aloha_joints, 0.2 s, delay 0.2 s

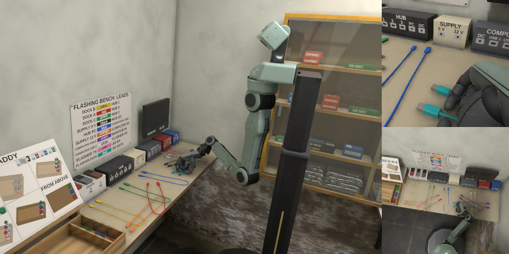R joints 38 -5 111 42 -86 -19, 480 -84 0, 3 50 -87, 100 -6 0, 6, tips 22 38 128, 24 74 131, 8 52 90, -13 48 80. Torso joints 604. Base. Camera -84 1369 817, 33 -89 -31, -93 -37 7
[0.658, -0.084, 1.940, 0.736, -1.505, -0.336, 0.05, 0.022, 0.038, 0.128, 0.024, 0.074, 0.131, 0.008, 0.052, 0.090, -0.013, 0.048, 0.080, 0.604, 0.000, 0.000, 0.000]

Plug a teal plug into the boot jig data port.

[0.657, -0.085, 1.927, 0.736, -1.496, -0.344, 0.05, 0.022, 0.038, 0.128, 0.023, 0.074, 0.130, 0.008, 0.052, 0.090, -0.013, 0.048, 0.080, 0.604, 0.000, 0.000, 0.000]
